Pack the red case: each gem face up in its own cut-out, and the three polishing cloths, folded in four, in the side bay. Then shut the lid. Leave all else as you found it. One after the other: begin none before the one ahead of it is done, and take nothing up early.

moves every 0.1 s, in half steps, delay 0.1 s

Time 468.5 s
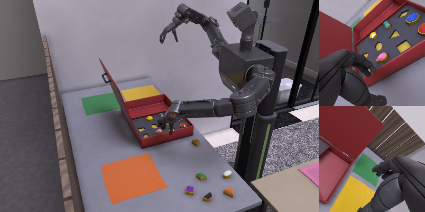C531 R515630667500600500404500474080t513490603i518589604m503589605r489590602l476588586e588620718 L509703525499600500557500418048t512491605i520430605m505430605r492466555l482467550e585637476

L545502375502454499500e595492457
L544506378500452500500
L544512381500452500500
L542516382499452498500
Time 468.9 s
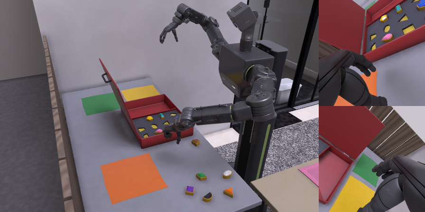C531 R516629667500600500404500474080t513490603i518589604m503589605r489590602l476588586e588620718 L515703506499600500576501435049t512491605i520430605m505430605r492466555l482467550e599636470

L542522382499452498500
L542526382499452498500
L543532379500454500500
L543536379500456500500
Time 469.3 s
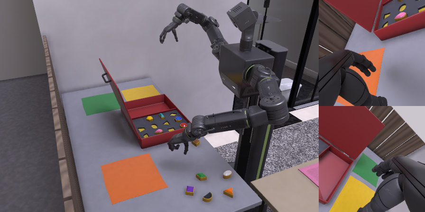C531 R516629667500600500404500474080t513490603i518589604m503589605r489590602l476588586e588620718 L521706488500600501590500456049t512491605i520430605m505430605r492466555l482467550e610638467

L543544379500458500500
L542550385499462498500
L539562392499470498500
L535570402497478500500
